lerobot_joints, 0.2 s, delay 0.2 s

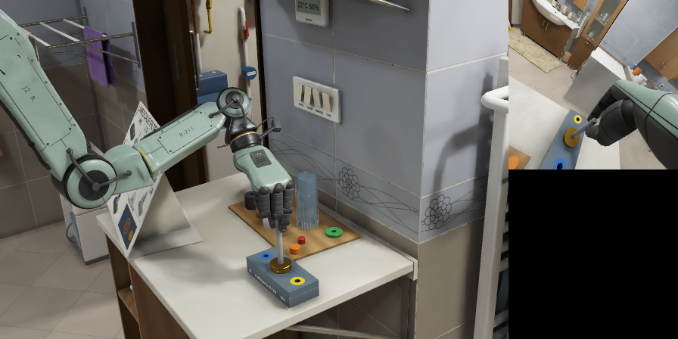R joints -6 14 92 -44 -107 86, 562 -91 154, 0 -9 -100, -5 -100 9, 0, tips 18 42 148, 23 66 150, 8 54 76, -14 52 67. Torso joints 838. Base. Camera 6 -1056 753, 43 81 -39, 87 -49 -7
{"j1.pos": -6.3, "j2.pos": 13.6, "j3.pos": 92.1, "j4.pos": -43.7, "j5.pos": -107.2, "j6.pos": 86.1, "grip.pos": 0, "thumb_x.pos": 17.6, "thumb_y.pos": 42.0, "thumb_z.pos": 147.9, "index_x.pos": 22.5, "index_y.pos": 66.3, "index_z.pos": 150.2, "middle_x.pos": 8.2, "middle_y.pos": 53.9, "middle_z.pos": 75.8, "ring_x.pos": -14.2, "ring_y.pos": 51.9, "ring_z.pos": 67.4, "t1.pos": 837.9, "forward.pos": 0.0, "left.pos": 0.0, "turn_left.pos": 0.0}

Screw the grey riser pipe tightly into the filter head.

{"j1.pos": -6.2, "j2.pos": 17.7, "j3.pos": 86.2, "j4.pos": -43.9, "j5.pos": -112.8, "j6.pos": 94.3, "grip.pos": 0, "thumb_x.pos": 24.7, "thumb_y.pos": 58.0, "thumb_z.pos": 142.9, "index_x.pos": 24.7, "index_y.pos": 50.9, "index_z.pos": 144.4, "middle_x.pos": 8.1, "middle_y.pos": 53.6, "middle_z.pos": 76.0, "ring_x.pos": -14.2, "ring_y.pos": 51.9, "ring_z.pos": 67.4, "t1.pos": 837.9, "forward.pos": 0.0, "left.pos": 0.0, "turn_left.pos": 0.0}
